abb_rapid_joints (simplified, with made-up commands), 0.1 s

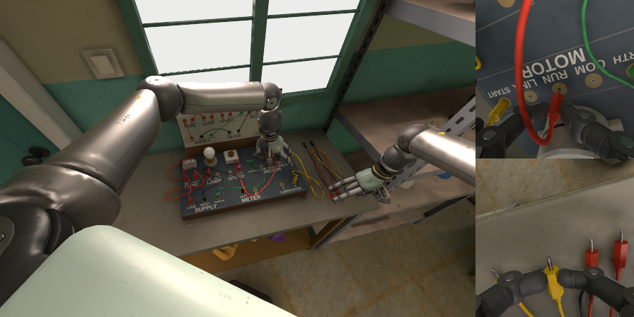R joints 86 28 -113 58 -65 17 9, 632 -255 25, -6 12 -99, -41 90 13, 8, tips 0 -15 129, 23 91 139, 0 10 130, -23 90 138. L joints 85 22 -97 76 -68 -7 63, 644 88 85, 19 -11 -98, -15 98 -14, 5, tips 0 12 144, 23 -79 145, 0 -11 146, -23 -78 145. Torso joints 780. Base. Head 22 50. Camera 128 28 682, 59 24 -77, 38 -93 0
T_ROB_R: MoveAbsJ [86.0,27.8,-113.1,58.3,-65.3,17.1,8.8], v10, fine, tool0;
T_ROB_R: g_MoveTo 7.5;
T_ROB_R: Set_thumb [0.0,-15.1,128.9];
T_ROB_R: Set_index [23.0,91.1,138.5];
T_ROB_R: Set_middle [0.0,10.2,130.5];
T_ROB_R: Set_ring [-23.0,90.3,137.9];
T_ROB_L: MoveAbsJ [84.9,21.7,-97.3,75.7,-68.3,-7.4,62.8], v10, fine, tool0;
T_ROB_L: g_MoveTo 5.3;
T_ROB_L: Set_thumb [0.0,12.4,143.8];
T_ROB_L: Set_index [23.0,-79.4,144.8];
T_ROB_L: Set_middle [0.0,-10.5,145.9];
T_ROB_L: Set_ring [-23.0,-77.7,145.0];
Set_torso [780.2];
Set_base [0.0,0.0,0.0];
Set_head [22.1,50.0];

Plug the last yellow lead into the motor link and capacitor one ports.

T_ROB_R: g_MoveTo 0.0;
T_ROB_R: Set_thumb [0.0,-13.7,128.4];
T_ROB_R: Set_index [23.0,95.5,134.4];
T_ROB_R: Set_middle [0.0,6.7,128.6];
T_ROB_R: Set_ring [-23.0,91.2,137.7];
T_ROB_L: MoveAbsJ [84.8,21.6,-97.4,75.4,-68.1,-7.4,62.5], v20, fine, tool0;
T_ROB_L: g_MoveTo 0.0;
T_ROB_L: Set_thumb [0.0,-14.3,128.7];
T_ROB_L: Set_index [23.0,-79.9,144.5];
T_ROB_L: Set_middle [0.0,28.8,118.5];
T_ROB_L: Set_ring [-23.0,-77.3,145.1];
Set_base [-0.1,0.0,0.0];
